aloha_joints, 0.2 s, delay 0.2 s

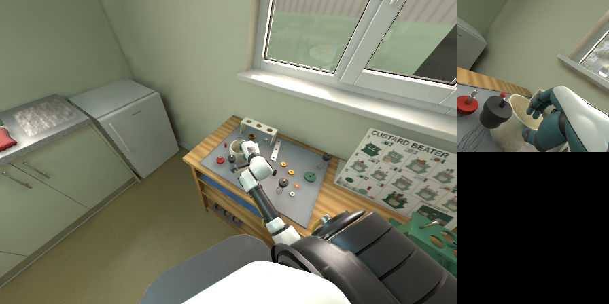R joints -4 12 104 -17 -36 30, 509 -332 949, 51 -14 -85, 83 -21 53, 23, tips 15 28 124, 24 66 126, 6 66 126, -10 40 66, -22 39 60. Torso joints 441. Base. Head -25 48. Camera 62 -37 1542, 61 -28 -74, -42 -91 0
[-0.065, 0.210, 1.816, -0.289, -0.622, 0.522, 0.24, 0.015, 0.028, 0.124, 0.024, 0.066, 0.126, 0.006, 0.066, 0.126, -0.010, 0.040, 0.066, -0.022, 0.039, 0.060, 0.441, 0.000, 0.000, 0.000, -0.438, 0.836]

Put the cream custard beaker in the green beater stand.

[-0.072, 0.196, 1.724, -0.349, -0.526, 0.578, 0.25, 0.015, 0.027, 0.124, 0.024, 0.067, 0.126, 0.006, 0.066, 0.126, -0.010, 0.040, 0.066, -0.021, 0.039, 0.060, 0.441, 0.000, 0.000, 0.000, -0.438, 0.836]
